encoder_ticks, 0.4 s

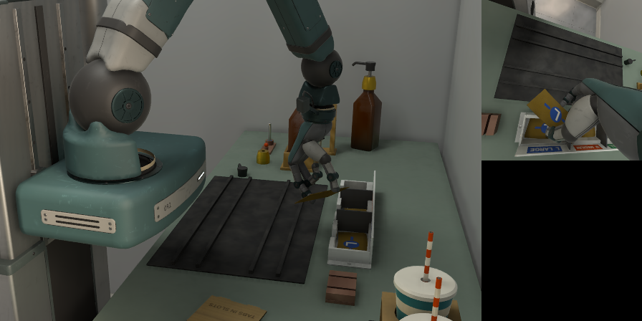R joints -54 29 118 35 -96, 325 305 104, 50 -33 -80, -71 38 -60, 32, tips 15 13 124, 15 77 125, 7 43 69. Torso joints 647. Base. Camera 474 -734 526, -27 91 -33, 96 29 0
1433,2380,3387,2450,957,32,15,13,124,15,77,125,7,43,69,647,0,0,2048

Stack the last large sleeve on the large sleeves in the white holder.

1495,2393,3410,2357,520,17,15,17,124,15,73,124,7,43,69,647,0,0,2048
